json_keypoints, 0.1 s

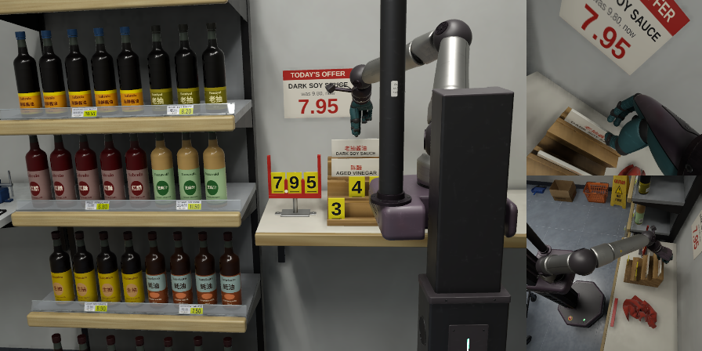R 702 149 266, 4 -1 -100, 100 -8 4, 18, tips 15 30 124, 24 63 126, 6 64 125, -10 40 66, -21 39 59. Camera -1272 354 656, 96 6 -26, 5 -100 -4
{"arm": {"points": [696.8, 149.9, 385.5, 682.9, 150.7, 264.8, 721.1, 147.6, 266.4], "thumb": [15.3, 30.0, 123.9], "index": [23.9, 63.3, 125.6], "middle": [6.4, 63.6, 125.3], "ring": [-10.1, 40.3, 66.1], "little": [-21.5, 38.7, 59.3]}}

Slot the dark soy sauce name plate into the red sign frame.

{"arm": {"points": [697.1, 151.0, 381.7, 683.0, 151.7, 261.0, 721.2, 148.5, 262.6], "thumb": [14.9, 30.2, 124.1], "index": [23.8, 63.9, 125.2], "middle": [6.7, 64.0, 125.5], "ring": [-10.1, 40.3, 65.8], "little": [-21.2, 38.6, 59.2]}}
